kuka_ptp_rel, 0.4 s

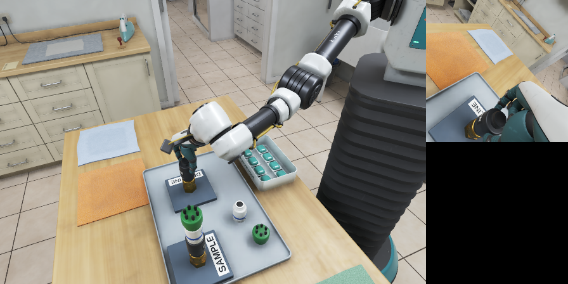R joints 53 15 40 -28 -99 95, 548 -488 126, 0 -1 -100, -36 -93 1, 25, tips 15 19 124, 15 74 126, 7 45 62, -10 43 56, -22 42 51. Torso joints 429. Base. Camera 970 -123 656, -65 -42 -64, -51 86 -5

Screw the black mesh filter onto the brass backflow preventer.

PTP_REL {A1 -14.56, A2 4.42, A3 25.70, A4 10.99, A5 9.33, A6 -31.82}
GRIP(30.1)
SET_thumb({thumb_x 0.2, thumb_y -1.9, thumb_z 0.1})
SET_index({index_x 0.0, index_y 2.0, index_z 0.1})
SET_middle({middle_x 0.0, middle_y -0.5, middle_z 3.1})
SET_ring({ring_x 0.1, ring_y -1.8, ring_z 2.8})
SET_little({little_x 0.1, little_y -1.0, little_z 1.9})
